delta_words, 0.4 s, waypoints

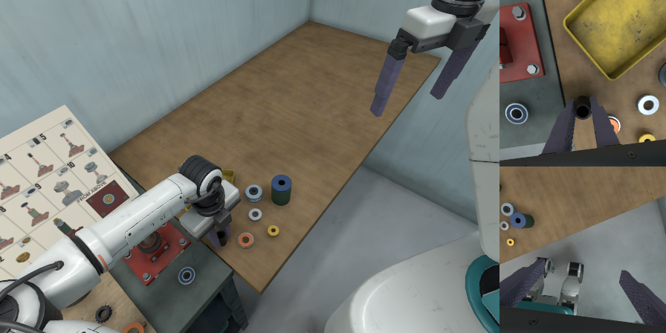R 290 342 428, 0 100 0, 95 0 31, 128. L -109 634 283, 0 100 0, 67 0 74, 25. Base. Camera 658, -4 78 63, 100 6 0

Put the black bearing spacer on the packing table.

L right 0 open 23 B500500500
